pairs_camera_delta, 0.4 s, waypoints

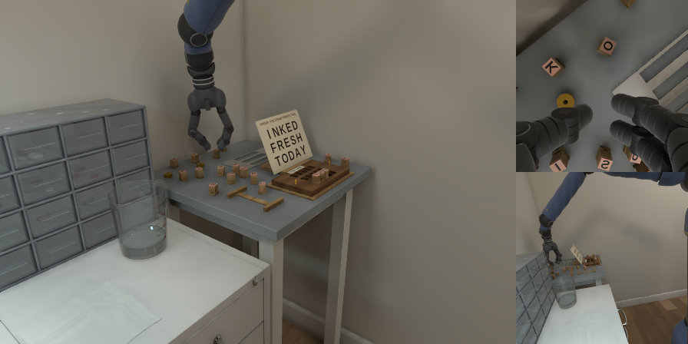R -135 -89 1151, 9 86 50, 98 -16 10, 18, tips 0 -21 177, 15 19 178, -15 19 178. Base. Camera 409, -1 -93 -36

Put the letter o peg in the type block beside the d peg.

position x=-10 y=-20 z=+88 rotation rx=+1.2 ry=-2.7 rz=-0.1 grip=-1 thumb thumb_x=+0 thumb_y=+0 thumb_z=+0 index index_x=+0 index_y=+0 index_z=+0 middle middle_x=+0 middle_y=+0 middle_z=+0
